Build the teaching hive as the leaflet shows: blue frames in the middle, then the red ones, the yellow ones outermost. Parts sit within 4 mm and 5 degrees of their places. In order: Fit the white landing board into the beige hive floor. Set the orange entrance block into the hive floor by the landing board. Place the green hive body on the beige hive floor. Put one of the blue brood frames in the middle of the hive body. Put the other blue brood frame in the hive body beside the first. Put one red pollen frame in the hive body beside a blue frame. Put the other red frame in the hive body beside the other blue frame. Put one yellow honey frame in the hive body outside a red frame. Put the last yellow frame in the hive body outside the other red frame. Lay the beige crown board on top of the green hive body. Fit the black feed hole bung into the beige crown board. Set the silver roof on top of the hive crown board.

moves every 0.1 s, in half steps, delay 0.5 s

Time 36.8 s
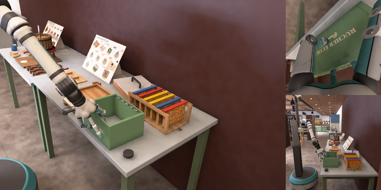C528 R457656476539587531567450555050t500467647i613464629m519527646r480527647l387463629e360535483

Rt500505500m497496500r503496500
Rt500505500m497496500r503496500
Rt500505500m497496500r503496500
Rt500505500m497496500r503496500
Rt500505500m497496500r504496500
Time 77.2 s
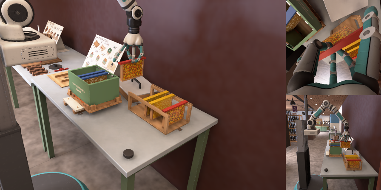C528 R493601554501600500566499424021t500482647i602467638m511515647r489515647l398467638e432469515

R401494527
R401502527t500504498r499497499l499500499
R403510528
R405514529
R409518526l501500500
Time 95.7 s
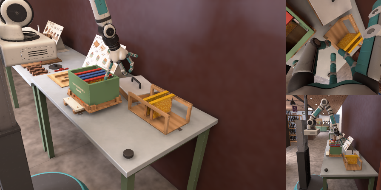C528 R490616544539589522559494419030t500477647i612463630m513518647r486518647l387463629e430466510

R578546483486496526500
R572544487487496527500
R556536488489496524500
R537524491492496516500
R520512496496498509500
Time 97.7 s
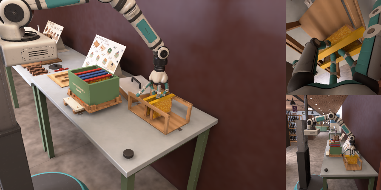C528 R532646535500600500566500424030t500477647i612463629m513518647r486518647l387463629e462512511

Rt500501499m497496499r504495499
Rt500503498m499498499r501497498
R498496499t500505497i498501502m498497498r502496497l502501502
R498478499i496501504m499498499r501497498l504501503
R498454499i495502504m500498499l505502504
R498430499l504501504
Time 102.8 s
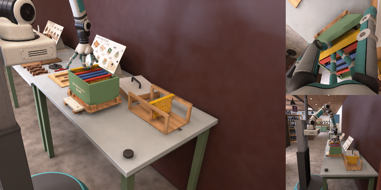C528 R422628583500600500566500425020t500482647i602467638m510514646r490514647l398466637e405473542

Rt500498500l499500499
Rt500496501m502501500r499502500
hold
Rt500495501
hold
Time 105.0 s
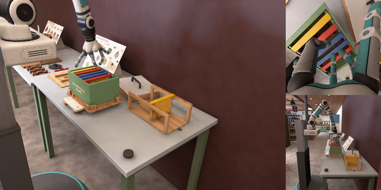C528 R442617573515597522563507423030t500476647i608465633m514518647r487519646l389464631e410463526

R595492451500506487500
R594500453496506489500i504499496
R594508453493506490500
R593516452493504492500
R593520452493502492500i505499496
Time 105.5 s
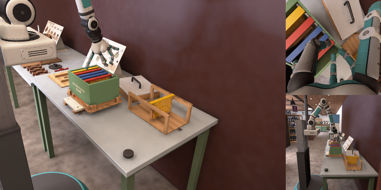C528 R460611565531590531561507421030t500477647i608465633m514518647r487519646l387463629e414460518

R592526454492502494500
R589532455489502499500i502499498
R586538456485500509500i503499497
R586542458483498514500i503499497
R587544459482496520500
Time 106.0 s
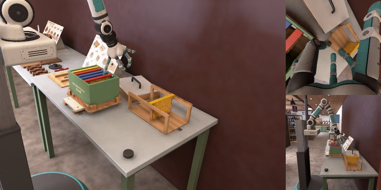C528 R486613552540588527557499418030t500477647i608465633m514518647r487519646l387463629e426465513

R586544456482494525500
R584542457483494527500i503499497
R579542462484494530500
R572538467487494529500
R562534471490494526500
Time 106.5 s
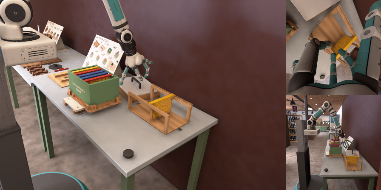C528 R511623540537592516558491419030t500477647i610464632m514518647r487519646l387463629e442476510

R548524478494496517500
R532516484498500508500
R514506493499500502500
hold
hold
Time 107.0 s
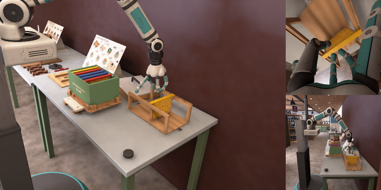C528 R533635529509600503564496423030t500477647i612464630m514518647r487519646l387463629e459500507

hold
hold
hold
hold
R497498501
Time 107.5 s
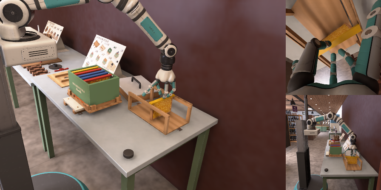C528 R540640526500600500566500425030t500477647i612464630m514518647r487519646l387463629e464512505

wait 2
R496500498
R496512500
R496526500499502502500
R497528501
R498522499
R498510499
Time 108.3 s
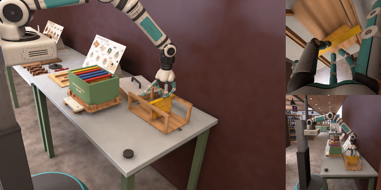C528 R540640526500600500566500425030t500477647i612464630m514518647r487519646l387463629e464512506

hold
hold
Rt500503500i501499499m498498500r501499500
Rt500506500m496496500r503496500
hold
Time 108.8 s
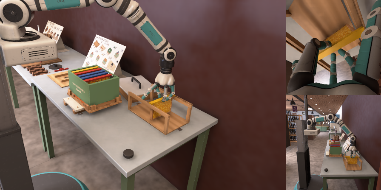C528 R540646526499600499565500424030t500477647i612464630m514518647r487519646l387463629e465517506

Rt500506500i501500499m497495500r503496500
Rt500501499m499499499r503496500
Rt500504498i499500500m498497498r501498499l501500501
R498496499t500505497i498501502m498496497r501497498l503501503
R498480499t500506497i497501502m498496498r501497498l504501504
R498458499i498501502l506502505
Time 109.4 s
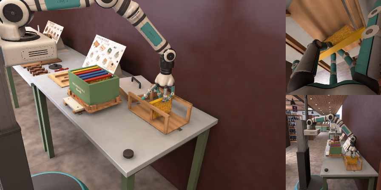C528 R540646526499600500565500424023t500482647i612463630m511516647r488516647l387463629e465517506

R496434498t500505498l506502505
R496418498
R498412499m499496499l505502504
R497416501
R492428503
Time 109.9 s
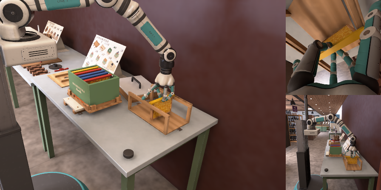C528 R540645526499600500565500424020t500482647i608465633m510515646r490515647l389464631e465516506

R481440502
R457452507
R434462514
R416466519
R406466518
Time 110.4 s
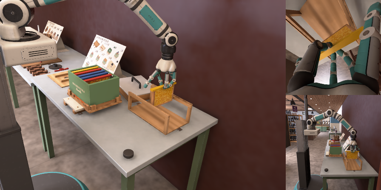C528 R540624526500600500565500424020t500483647i607465634m510515647r490515647l397467637e460501505

R400466520
R400468520i499500501m500496498r500496498
R402470521
R403472519
R403472519502498501500
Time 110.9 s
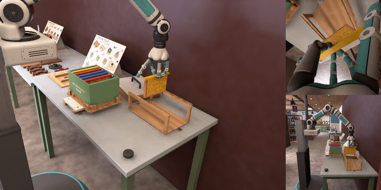C528 R527612529500600500565500424020t500483647i607465634m510515647r490515647l398467638e451485505

R400474520
R400476520
R400478520
R400484520
R402490521
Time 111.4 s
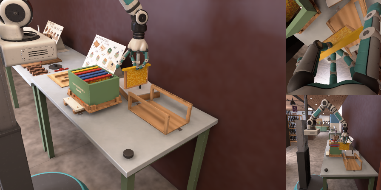C528 R500604535500600499565499424020t500482647i607465635m510515647r489515646l398467638e434468507

R407502521
R416514519
R441528513
R469538505
R488556501
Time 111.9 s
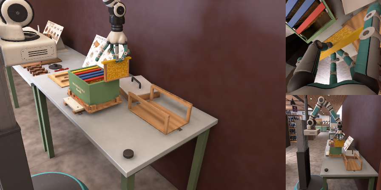C528 R472598542501600500566500425020t500482647i606465635m510515647r489515646l398467638e416457506

R496572498
R499578497
R500576496
R500562496
R499542497t500506497m500497499r499497499
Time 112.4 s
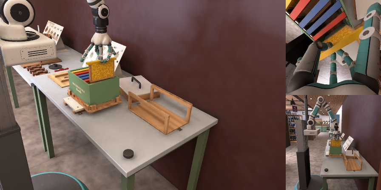C528 R453604547500600500566500425020t500482647i606465635m510515647r489515646l398467638e411456510

R499520497
hold
hold
hold
hold
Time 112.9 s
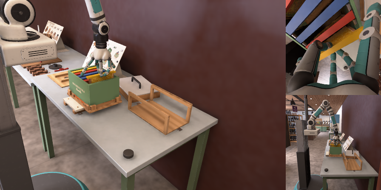C528 R453624547500600500566500425020t500482647i606465635m510515647r489515646l398467638e424467521

hold
R502498496
hold
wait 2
R499502497500502500500
R499504497
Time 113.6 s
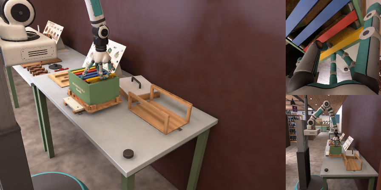C528 R453627547500600500566500425020t500483647i606465635m510515647r489515646l398467638e425469522

R499506497500502500500
R499506497t500505498r500498500
Rt500502499m500499500r500499500
Rt500499500m500501500r500501500
Rm501501500r499501500
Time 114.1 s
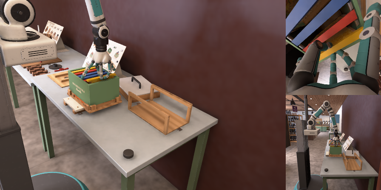C528 R453627546500600500565500424020t500483647i606465635m510515647r489515646l398467638e426469522

Rt500500499m501502500r499502500
Rt500500499r498502500
Rt500498500m502504501r498503501
Rm503504501r497504501
Rm503505502r497504501
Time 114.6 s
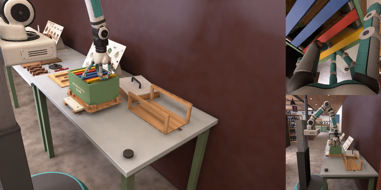C528 R453628546500600500565500424020t500481648i606465635m510514646r489515646l398467638e426470523

Rm503505502r497505501
Rm503505502r497504502
Rr498504502
Rm503505503
R499498497t500498500m504506503r497505502
R497486501501500498500t500494500i503499498m507509503r494508502l495498496
R491472509503498497500t500491499i504499496m510513501r492511501l493497494
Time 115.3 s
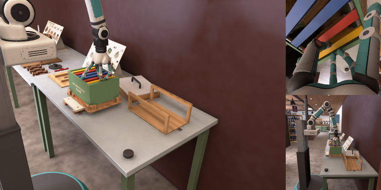C528 R453628546500600500565500424025t500479647i606465635m511516645r487517645l398467638e426470523

R475468526507496494500t500489499i505499496m507509499l492497493
R457470542510494492500t500489499m505506498r495507499l493498494
R444474558514490489500t500489500i506498494m504505499r495507499
R436476567517490488500t500489500i504499496m505507499r494508499
R431478572521490488500t500489500i504499496m506509500r493509500
R433480573526488488500t500488500m507509500r493510500
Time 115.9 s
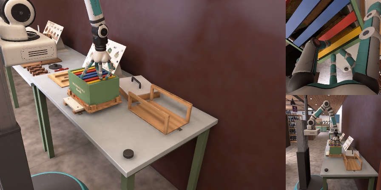C528 R452625548501600501565500424041t500474647i608465634m517524648r482524648l395466635e424468522

R433482573529490489500t500488500m507510500r493510500
R429482573530492492500t500488500i504498496m507510500r493510500
R428486575531490495500t500489500m507510500r493510500
R431494574528490497500t500489500m507510500r493510500
R432502575519492502500t500489500i501500499m507510500r493510500
